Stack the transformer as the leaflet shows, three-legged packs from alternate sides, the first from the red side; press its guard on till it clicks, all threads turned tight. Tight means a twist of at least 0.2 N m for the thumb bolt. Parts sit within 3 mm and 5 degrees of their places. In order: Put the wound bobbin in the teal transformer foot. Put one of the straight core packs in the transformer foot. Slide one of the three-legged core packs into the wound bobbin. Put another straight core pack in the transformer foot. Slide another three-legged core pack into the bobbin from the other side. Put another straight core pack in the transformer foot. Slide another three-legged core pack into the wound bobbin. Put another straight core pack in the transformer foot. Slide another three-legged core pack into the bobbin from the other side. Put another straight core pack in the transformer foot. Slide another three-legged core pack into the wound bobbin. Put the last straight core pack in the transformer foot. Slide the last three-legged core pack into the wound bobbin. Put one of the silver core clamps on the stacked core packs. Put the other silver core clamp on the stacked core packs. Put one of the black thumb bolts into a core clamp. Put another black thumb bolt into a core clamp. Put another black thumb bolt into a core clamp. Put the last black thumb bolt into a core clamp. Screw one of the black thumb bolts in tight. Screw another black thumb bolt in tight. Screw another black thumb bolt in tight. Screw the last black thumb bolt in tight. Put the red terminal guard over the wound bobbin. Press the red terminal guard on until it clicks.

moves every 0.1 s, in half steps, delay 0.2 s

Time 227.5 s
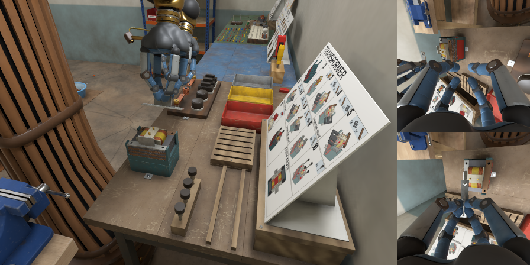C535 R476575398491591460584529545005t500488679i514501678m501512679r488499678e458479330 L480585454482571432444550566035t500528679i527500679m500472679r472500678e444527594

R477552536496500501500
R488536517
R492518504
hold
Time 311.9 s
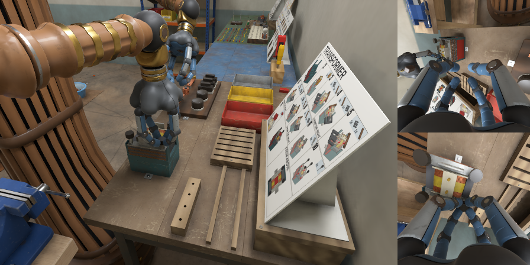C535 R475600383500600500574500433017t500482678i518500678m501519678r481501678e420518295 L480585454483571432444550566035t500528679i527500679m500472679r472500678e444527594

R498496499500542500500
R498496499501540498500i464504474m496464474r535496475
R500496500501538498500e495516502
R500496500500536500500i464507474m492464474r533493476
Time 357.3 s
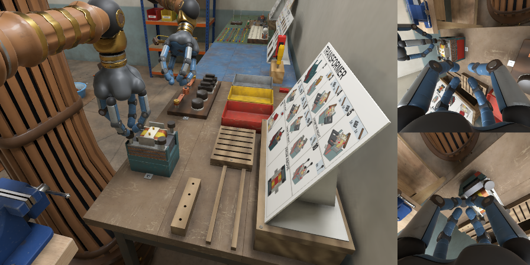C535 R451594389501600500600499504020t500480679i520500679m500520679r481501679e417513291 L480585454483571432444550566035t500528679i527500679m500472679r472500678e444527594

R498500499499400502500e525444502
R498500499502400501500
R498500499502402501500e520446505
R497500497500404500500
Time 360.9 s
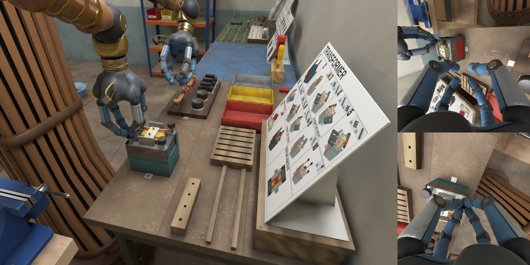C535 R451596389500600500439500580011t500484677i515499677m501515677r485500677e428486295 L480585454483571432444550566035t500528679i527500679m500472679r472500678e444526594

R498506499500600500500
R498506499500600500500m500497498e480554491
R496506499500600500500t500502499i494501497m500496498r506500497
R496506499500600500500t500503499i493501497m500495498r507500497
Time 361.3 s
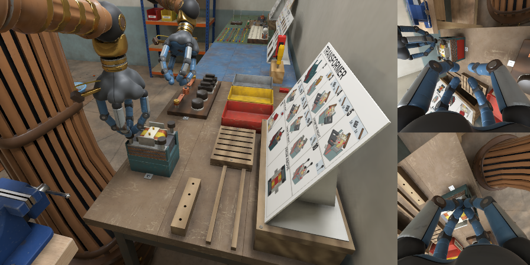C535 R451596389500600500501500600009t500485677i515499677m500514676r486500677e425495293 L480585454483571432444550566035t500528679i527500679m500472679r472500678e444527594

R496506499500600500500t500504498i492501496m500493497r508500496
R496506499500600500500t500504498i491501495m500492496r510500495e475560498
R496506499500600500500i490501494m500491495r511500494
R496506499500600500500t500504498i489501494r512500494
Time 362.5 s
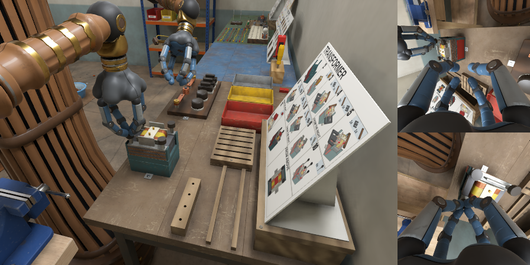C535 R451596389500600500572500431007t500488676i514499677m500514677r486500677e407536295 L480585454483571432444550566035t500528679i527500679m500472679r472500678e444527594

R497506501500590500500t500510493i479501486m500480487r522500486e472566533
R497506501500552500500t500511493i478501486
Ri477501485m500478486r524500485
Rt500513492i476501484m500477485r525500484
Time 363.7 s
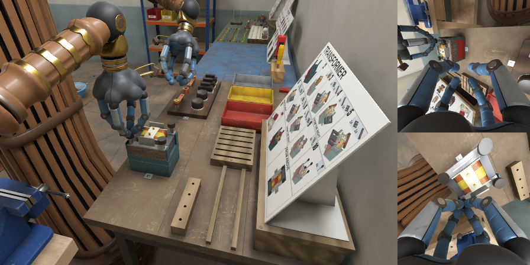C535 R451596389500600500502500400009t500486677i514500677m500514677r485500677e403545299 L480585453483571432444550566035t500528679i527500679m500472679r472500678e444527594

R497498497502396501500m500501500r499500500e525430477
R497498497502398501500m500499500
R496498499502406501500r501500500e525436488
R498498499500414500500
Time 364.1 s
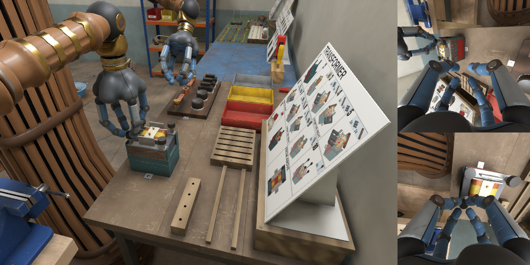C535 R451596389500600500579500439022t500480679i520500679m500521679r479500679e411526293 L480585454483571432444550566035t500528679i527500679m500472679r472500678e444527594

R498500499500414500500e514468496
R498500499502408501500
R498498499502404501500
R496498499500402500500
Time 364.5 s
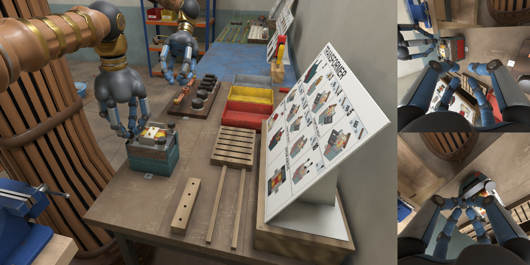C535 R451596389500600499600500495021t500480679i520500679m500520679r480500679e415519292 L480585454483571432444550566035t500528679i527500679m500472679r472500678e444527594

R496500499500402500500
R498498499500402500500e526442505
R498498499500402500500
R498498499500402500500
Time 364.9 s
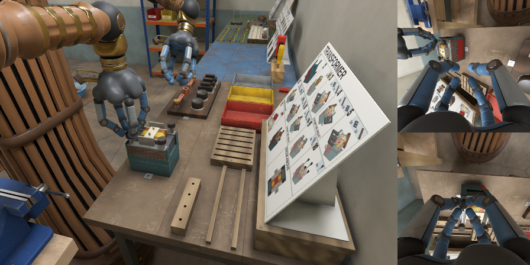C535 R451596389500600500576500565021t500480679i520500679m500520679r480500679e419508291 L480585454483571432444550566035t500528679i527500679m500472679r472500678e444527594

R496500499500404500500e523444508
R496500499500402500500
R498498499500402500500
R499498497500402500500
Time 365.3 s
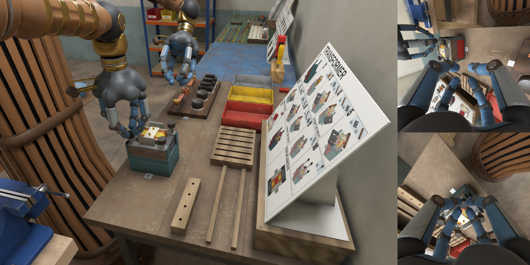C535 R451596389500600500511500599021t500480679i520500679m500520679r480500679e425495293 L480585454483571432444550566035t500528679i527500679m500472679r472500678e444527594

R498498499500402500500e522446516
R496498499500402500500
R498498499500402500500
R496500499500406500500t500503500i498500500m500498500r502500500
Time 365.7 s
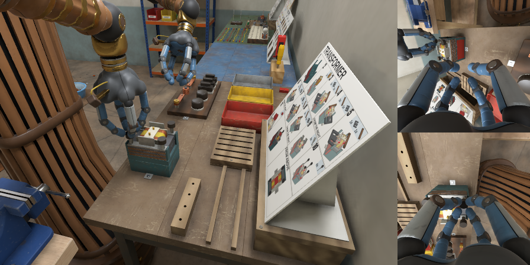C535 R451596389500600500439501579021t500480679i520500679m500520679r480500679e430484296 L480585454483571432444550566035t500528679i527500679m500472679r472500678e444527594

R496504499500426500500t500505500i495500500m500495500r505500500
R496508499500458500500
R499504497502516501500t500505497i492500496m500493496r508500496e498506499
R496504499502570501500
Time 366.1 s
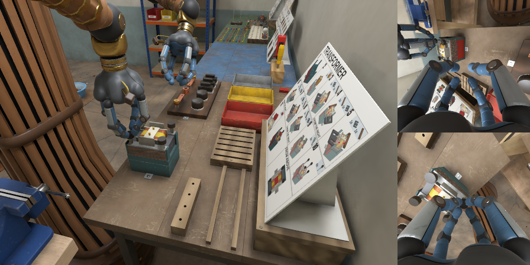C535 R451597389500600500403501523017t500482679i518500679m500519679r482500679e434475300 L480585454483571432444550566035t500528679i527500679m500472679r472500678e444527594

R496506499500594500500
R496504499500600500500m500496498r505500497
R496504499500602500500e479558482
R496504499500602500500r504499497
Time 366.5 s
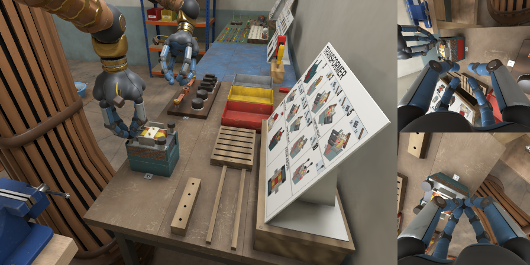C535 R451597389500600500418500557013t500484678i517499679m500516677r484500678e431480298 L480585454483571432444550566035t500528679i527500679m500472679r472500678e444526594

R496504499500602500500m500497498e477558486
R496504499500602500500
R498504499500602500500r504499498e478558490
R498504499500600500500
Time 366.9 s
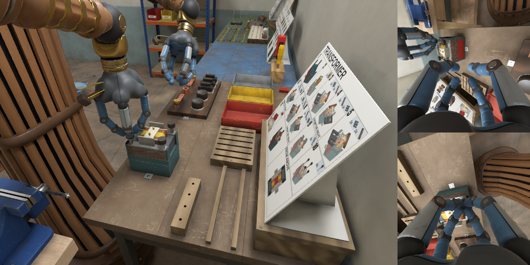C535 R451597389500600500489500599012t500484678i516499678m500516677r484500677e425495293 L480585454483571432444550566035t500528679i527500679m500472679r472500678e444527594

R496504501500600500500
R496504501501602498500e474560495
R498504499500602500500
R498504499500602500500
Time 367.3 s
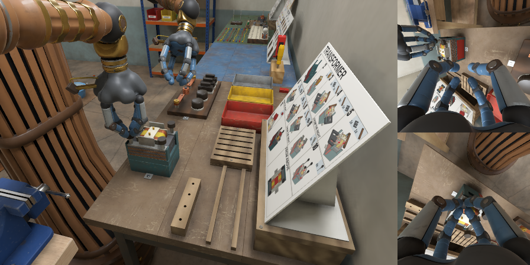C535 R451597389500600500561500579012t500484678i516499678m500516677r485500677e419507291 L480585454483571432444550566035t500528679i527500679m500472679r472500678e444527594

R497504501500602500500e473566503
R497504501500602500500
R496504499500604500500
R496504499501606498500e468568512
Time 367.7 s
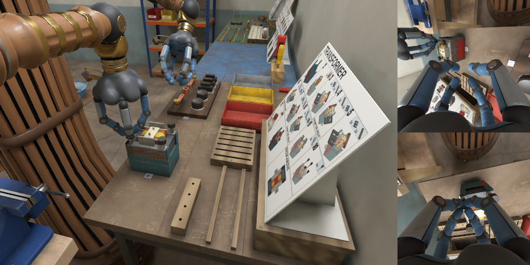C535 R451597389500600500599500515011t500485678i515499678m500515676r484500677e414521292 L480585454483571432444550566035t500528679i527500679m500472679r472500678e444527594

R498504499498606499500i495501497m499498500r504498499
R498504499500606500500
R498506499500606500500m499499500r504497498e467572522
R496506499500606500500i497500498m500497498r505500497
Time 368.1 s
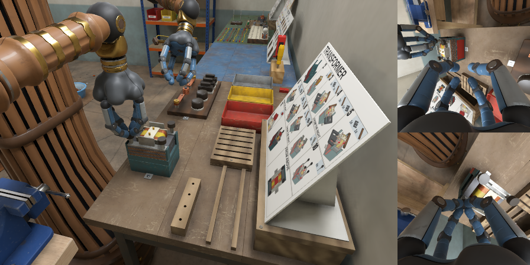C535 R451597389500600500580500440010t500485677i514500677m500515677r484500677e407536295 L480585454483571432444550566035t500528679i527500679m500472679r472500678e444527594

R496506501498608499500m500496498
R496506501498596499500t500503499i495500498m500495498r506500497e471566534
R497506501500556500500t500503498i494501497m500494497r507500497
R498506499t500504498i492501496m499493496r508500496
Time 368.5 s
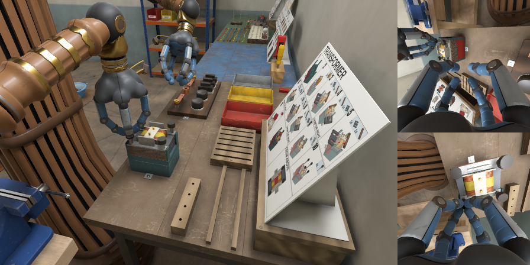C535 R451597389500600500514500401009t500486677i515499677m501515677r485500677e400551301 L480585454483571432444550566035t500528679i527500679m500472679r472500678e444527594

Ri491501495m499492495r509499495
Rt500504498i490501495m499491495r510500495
R498504499500506500500t500503498e503498499
R498500499500520500500t500499500i495501497m499495497r505500497e508488494
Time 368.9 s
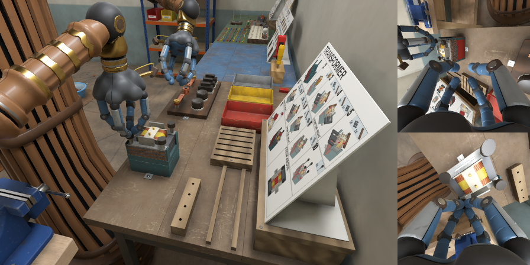C535 R451597389500600500499500400007t500488676i514499677m501515677r486500677e399552302 L480585454483571432444550566035t500528679i527500679m500472679r472500678e444527594

R498496499t500495502i502500500m500501500r499500500e515474486
R497496501501466498500t500492503i505501502m500505502r495500502e523452476
R496496501501418498500t500493503i506501503m500506503r494500502
R496498499500400500500e531428473
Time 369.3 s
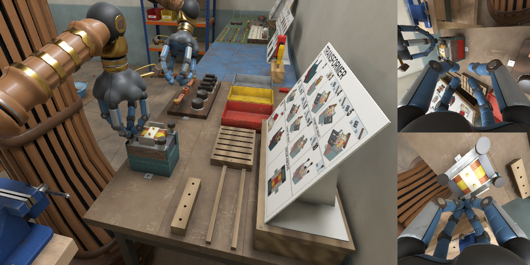C535 R451596389500600500495500400010t500486677i515500676m500515677r485500677e403546299 L480585453483571432444550566035t500528679i527500679m500472679r472500678e444527594

R499498497500398500500i502500501m500502501r498500501
R497498497500398500500
R496498499502398501500e527432482
R498500499502404501500
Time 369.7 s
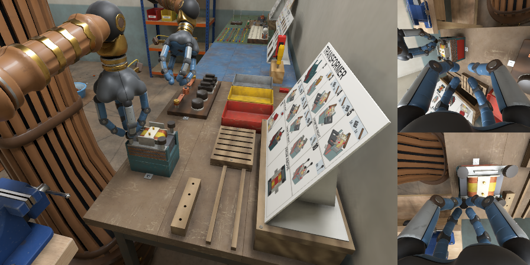C535 R451596389500600499565499424020t500480679i520500679m500520679r480500679e409531294 L480585454483571432444550566035t500528679i527500679m500472679r472500678e444527594

R499500497500412500500
R496498499500414500500e514466496
R497498501502410501500
R498498499500404500500
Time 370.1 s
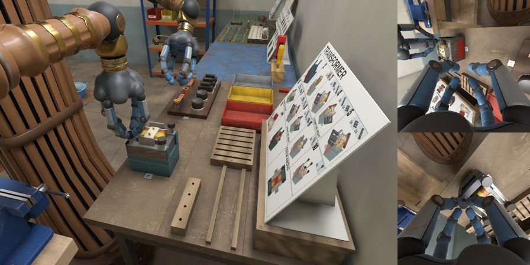C535 R451596389501600499598499479021t500480679i520500679m500520679r480500679e414521292 L480585454483571432444550566035t500528679i527500679m500472679r472500678e444527594

R499500497500402500500
R498500499499402502500
R498498499500402500500e526442505
R496498499500402500500
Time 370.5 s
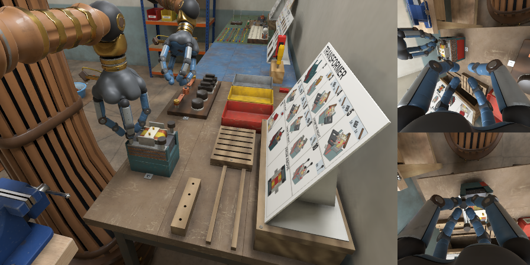C535 R451596389500600500582500557021t500480679i520500679m500520679r480500679e420508292 L480585454483571432444550566035t500528679i527500679m500472679r472500678e444527594

R496498499502402501500
R498498499502402501500e521442507
R498498499500402500500
R498498499500402500500
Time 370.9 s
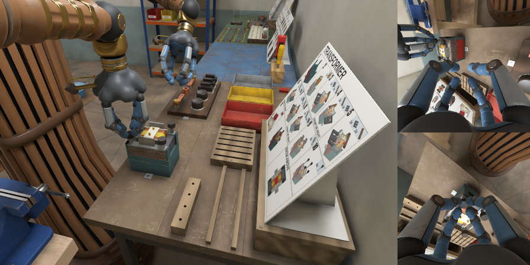C535 R451596389500600500520500598021t500480679i520500679m500520679r480500679e424495293 L480585454483571432444550566035t500528679i527500679m500472679r472500678e444527594

R496500499500404500500
R496500499500404500500e523448519
R496498499500402500500
R498498499500402500500
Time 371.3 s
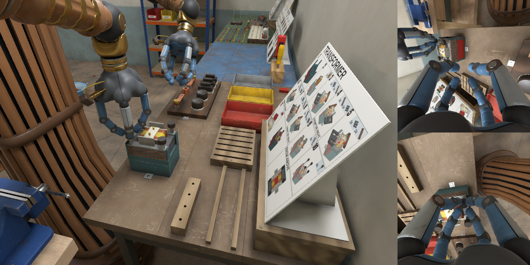C535 R451596389500600500447500585021t500480679i520500679m500520679r480500679e430484296 L480585454483571432444550566035t500528679i527500679m500472679r472500678e444527594

R498500499500404500500t500503500i497500500m500497500r503500500
R499502497500426500500t500502499i496500498m500497498r504500498
R497506497500458500500t500510495i485500492m500485492r515500492e509482510
R496506499502514501500t500503500i499500500m500497500r503500500
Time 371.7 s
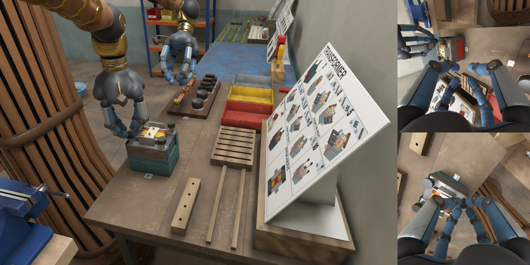C535 R451596389500600500406500535020t500481679i520500679m500520679r480500679e433476299 L480585454483571432444550566035t500528679i527500679m500472679r472500678e444527594

R498504499500570500500t500504498i494499497m500495498r505500497
R498506499500596500500r504500498
R497506497501600498500t500503498i493500497m499496498r505499498e479552480
R499506497501602498500t500503499
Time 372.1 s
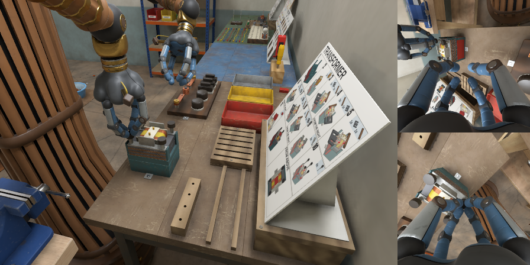C535 R451597389500600500413500549010t500485678i516500678m501514677r486501677e431481298 L480585454483571432444550566035t500528679i527500679m500472679r472500678e444527594

R498506499500602500500t500503499i493501497m499495498r506499498
R498508499500602500500t500503499i492501497m499494497r507499497e479560486
R498508499500600500500i491501496m499493497r508499496e479560488
R496508499500600500500t500504498i490501495m499492495r509499495e475562487
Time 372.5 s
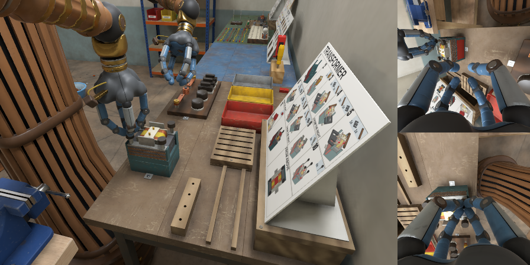C535 R451596389500600500471500596007t500487677i514499677m501513677r486501677e426491294 L480585454483571432444550566035t500528679i527500679m500472679r472500678e444527594

R497508497500602500500t500504498i489501494m499491495r510499494e477562494
R496508499500602500500t500505497i488501493m499490494r511499493e475564493
R496508499500600500500t500506497i487501493m499489494r513499493e474564495
R496508499500600500500t500506496i486501492m499488492r514499492e473564497
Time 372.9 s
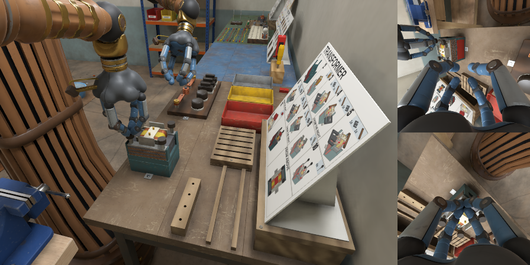C535 R451596389500600500536500593006t500488676i514499678m501513677r486501678e423501292 L480585454483571432444550566035t500528679i527500679m500472679r472500678e444527594

R496508499500602500500t500507496i485501491m499486492r515499491e471566498
R496508499500602500500t500508495i484501490m499485491r516499490e470568502
R496508499500602500500t500509495i483501490m499484490r517499490e469568504
R496508499500604500500i482501489r518499489e470570508
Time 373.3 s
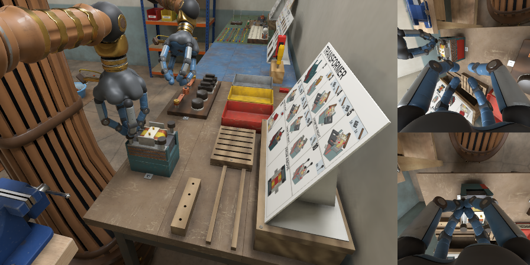C535 R451596389500600500590500543006t500488676i514499677m501513677r486501678e417514291 L480585454483571432444550566035t500528679i527500679m500472679r472500678e444527594

R496508499500606500500t500510494i481501488m499482489r519499488e466574512
R496508501500606500500t500511493i480501487m499481488r520499487e467576516
R496508501501606498500t500512493i479501486m499480487r521499486e466574520
R496508501501606498500t500512492i478501485m499479486r523499485e464574524
